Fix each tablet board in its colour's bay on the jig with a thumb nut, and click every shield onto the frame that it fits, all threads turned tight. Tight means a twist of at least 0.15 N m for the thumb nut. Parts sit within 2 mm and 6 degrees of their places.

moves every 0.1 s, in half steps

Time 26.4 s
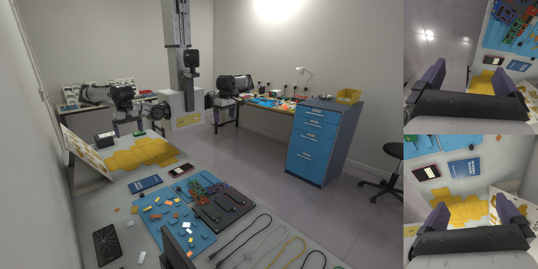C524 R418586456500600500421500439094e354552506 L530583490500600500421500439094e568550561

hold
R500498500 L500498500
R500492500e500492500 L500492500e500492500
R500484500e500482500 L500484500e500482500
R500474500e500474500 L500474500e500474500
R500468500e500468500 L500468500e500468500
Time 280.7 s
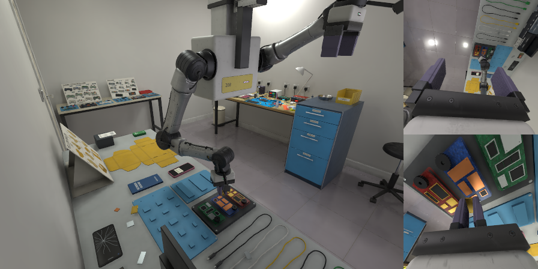C524 R525647426499600499405499470012e458602476 L597506400500600500420500440094e637473470

R614502518500456500500
R597506515501460499500
R573514510501464499500
R541524505501470499500
R516532502499478499500
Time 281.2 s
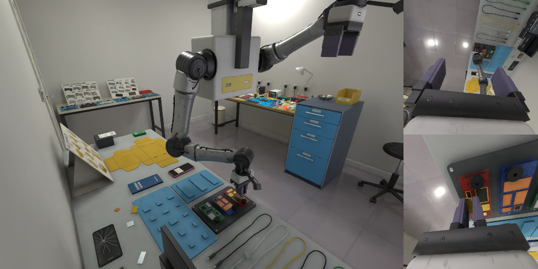C524 R545651429500600499419500441012e472607466 L598506400500600500420500440094e637473470

R501522501499488499500
R497508500
hold
hold
hold
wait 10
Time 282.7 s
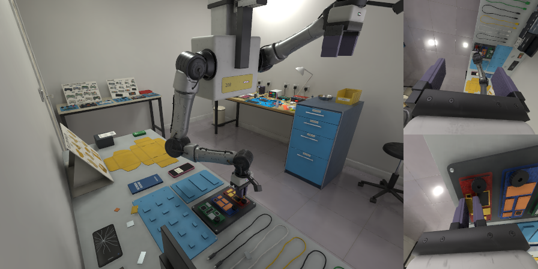C524 R545653429500600499421500439012e471607465 L597506400500600500420500440094e637473470

hold
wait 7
R503504500502502490500
R503506500502504482500
R500508500499504484500
R499510501500504492510
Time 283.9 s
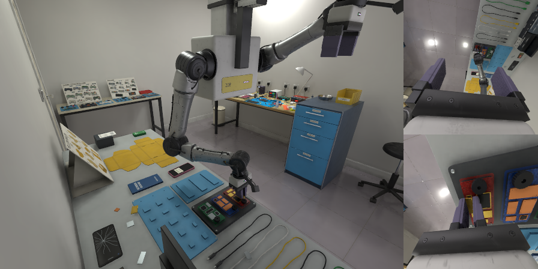C524 R545654429510600499420507440012e468606467 L597506400500600500420500440094e637473470

R500506500500502497506
R501502499
hold
hold
hold
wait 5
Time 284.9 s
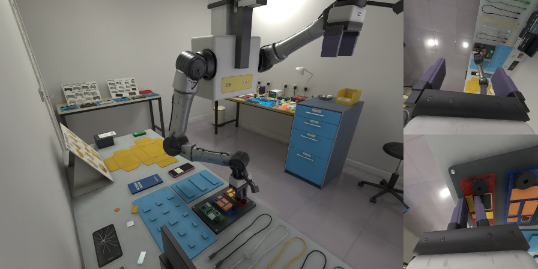C524 R545655429510599499420508441018e468606468 L597506400500600500420500440094e637473470

hold
hold
R499496499
R499490499500500500488
R500490500
hold
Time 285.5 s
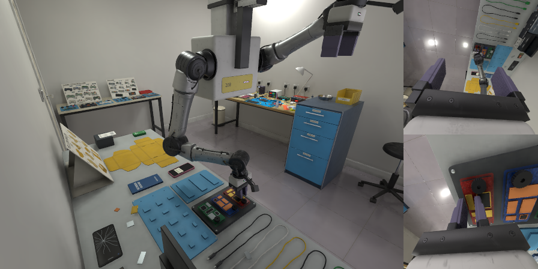C524 R545653429510599499420508441015e468606467 L597506400500600500420500440094e637473470

hold
hold
hold
hold
R500502500500498506500
R500504500501496513500
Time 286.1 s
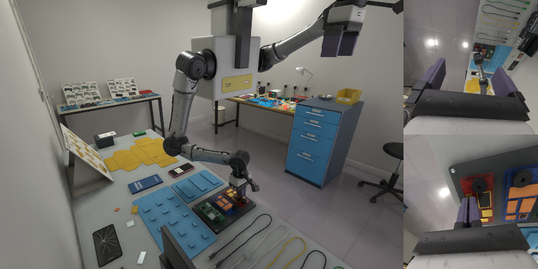C524 R545654429507600500420506440002e468606467 L597506400500600500420500440094e637473470

R501502499501496516500
R501502499501498513500
R500506500
R500508500500500503500
R499510501
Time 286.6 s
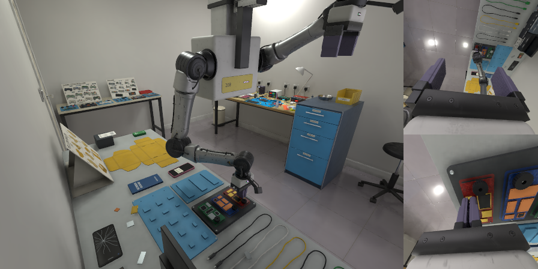C524 R545655429500600500421500439002e472607465 L597506400500600500420500440094e637473470

R500510500
R500512500
R500514500
hold
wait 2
R500488500500504500500
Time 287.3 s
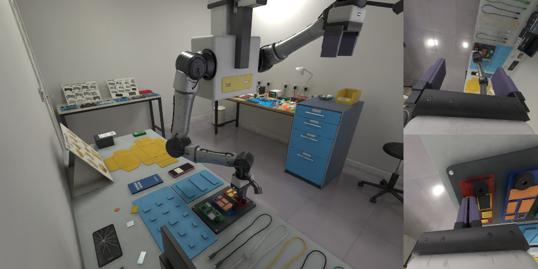C524 R545655429500600500420500439002e472607465 L597506400500600500420500440094e637473470

R493466496500510500524
R464456474500516500500
R429464449500520500500
R404480432500520500500
R394494427500520500500
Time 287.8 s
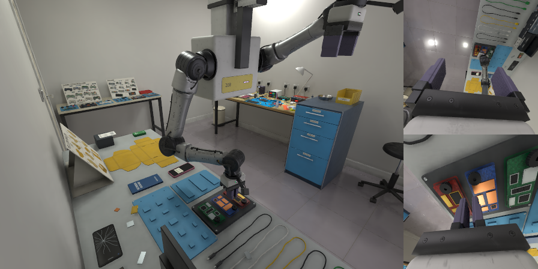C524 R530647418500600500412500452014e464605464 L597506400500600500420500440094e637473470

R393500426500518500500
R393500426499518501500
R394500424499518501500
R394500424500518500500
R394500424500518500500
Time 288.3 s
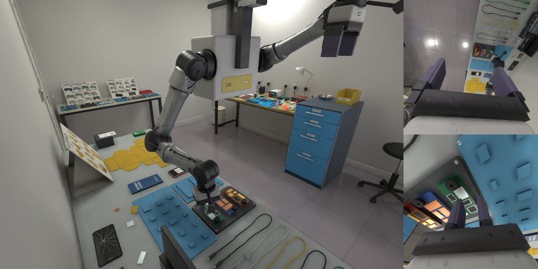C524 R502647398500600501405500468026e448598460 L597506400500600500420500440094e637473470

R394500424499518501500
R393500426499518501500
R393500426500518500500
R394500424500518500500
R394500424499518501500
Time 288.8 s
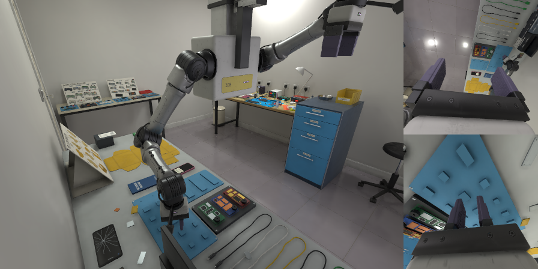C524 R474647379500600500401500484026e439592453 L597506400500600500420500440094e637473470

R394498424499518501500
R395500426500518500500
R402508430500520500500
R416518442499520501500
R451530466499518501500
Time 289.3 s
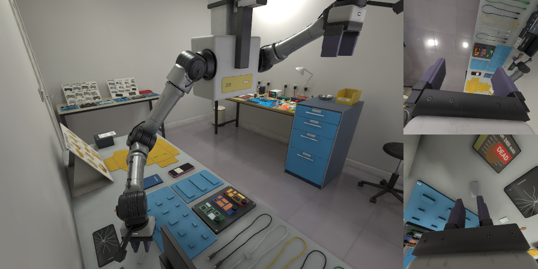C524 R449650361500600500400500501026e436587441 L597506400500600500420500440094e637473470

R482538487499514501500
R500530500
hold
hold
hold
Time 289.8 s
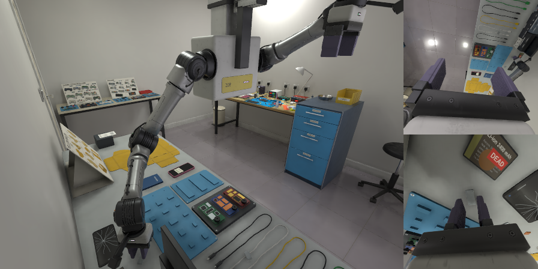C524 R448654360500600500400500505026e438588439 L597506400500600500420500440094e637473470

hold
hold
hold
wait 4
R500518503500502500500
R500534506
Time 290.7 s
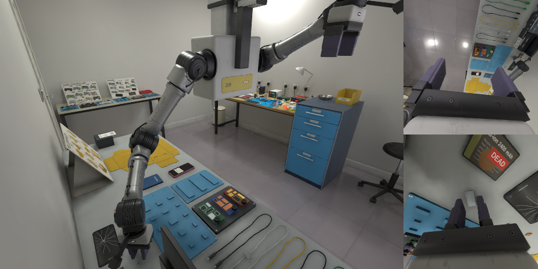C524 R448656361500600500400500506026e439588439 L597506400500600500420500440094e637473470

R501536504500502500500
R500526503
R500514500
hold
hold
R499500499500500500483
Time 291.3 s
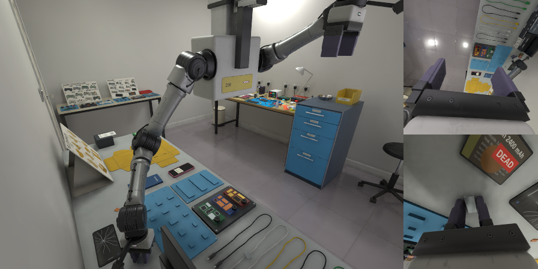C524 R448661361500600500400500507026e441590439 L597506400500600500420500440094e637473470

hold
R500500500
hold
hold
hold
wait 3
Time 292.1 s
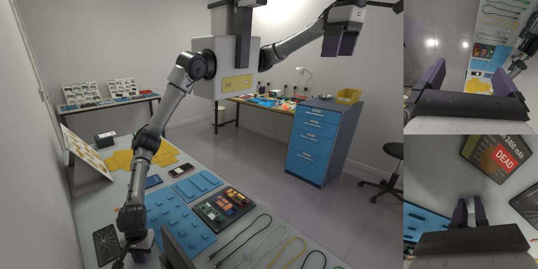C524 R448661361500600500400500507017e441590439 L597506400500600500420500440094e637473470

R500478500500504500500
R503454503500510500500
R515434513500516500500
R535434528501524499500
R564456549501528499500
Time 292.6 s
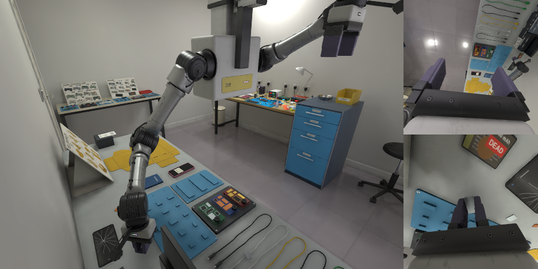C524 R451649364500600500402500518017e438589444 L597506400500600500420500440094e637473470

R586484567500530500500
R597500578501532501500
R600502578501532499500
R596502574501532499500
R596502574500530500500
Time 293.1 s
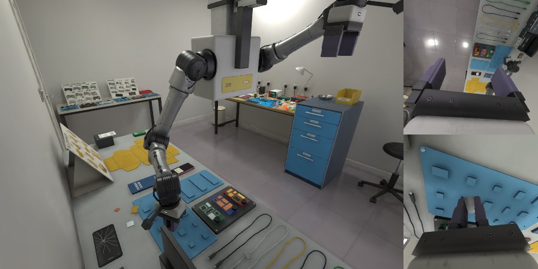C524 R475647382500600500411500545017e448598460 L597506400500600500420500440094e637473470

R598502575500530500500
R598500575500530500500
R595500573500530500500
R589502567500530500500
R575508558500528500500
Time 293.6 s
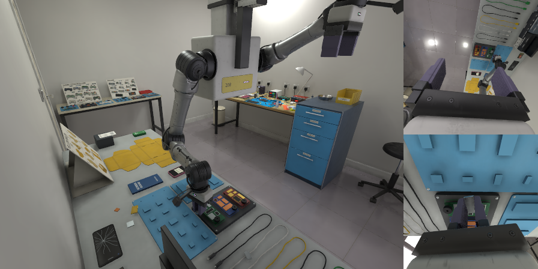C524 R500647401500600499426500568017e466605476 L597506400500600500420500440094e637473470

R556514544500524500500
R531524523500520500500
R513530510501516499500
R501522501501510499500
R500508500500504500500
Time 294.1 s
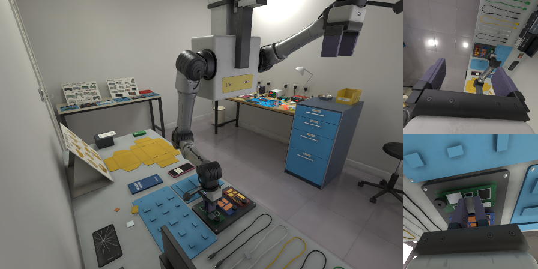C524 R508653408500600500439500579017e475606483 L597506400500600500420500440094e637473470

hold
hold
hold
hold
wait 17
R499506499
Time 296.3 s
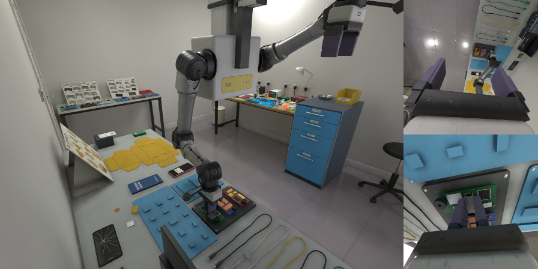C524 R508653408500600500439500579017e475606483 L597506400500600500420500440094e637473470

R499512499
R499512499
R500510500499498501510
R500506500499498501506
R500502500500500500500
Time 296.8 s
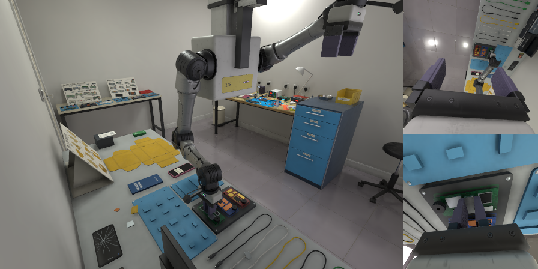C524 R508655407499600499438500579017e475606482 L597506400500600500420500440094e637473470

hold
hold
hold
hold
hold
